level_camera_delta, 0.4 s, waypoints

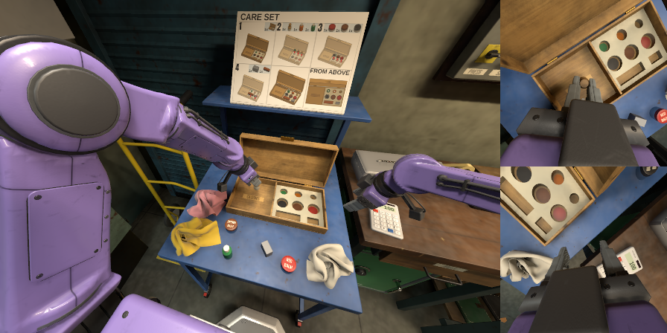R 345 461 322, -11 94 32, 70 -15 70, 60. L 20 479 421, 41 87 27, 55 0 -84, 17. Base. Camera 1411, 0 69 72, 100 0 0

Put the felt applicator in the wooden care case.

R509506537509480500500 L549499481500487499495 B500500500
